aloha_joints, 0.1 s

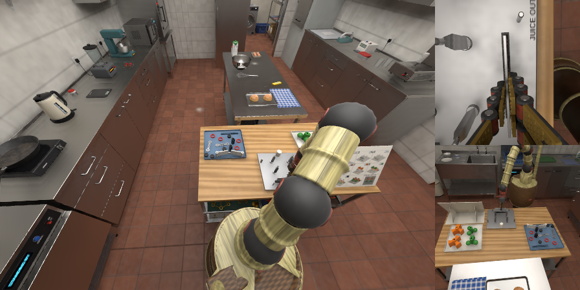R joints 64 18 38 99 -8 22 -123, 241 -460 901, -3 -6 -100, -91 41 0, 3. Torso joints 306. Base. Camera 43 153 1793, 57 -26 -78, -42 -91 0
[1.115, 0.318, 0.671, 1.722, -0.134, 0.389, -2.143, 0.02, 0.306, 0.000, 0.000, 0.000]

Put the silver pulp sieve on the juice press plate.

[1.140, 0.347, 0.653, 1.702, -0.026, 0.428, -2.267, 0.00, 0.306, 0.000, 0.000, 0.000]
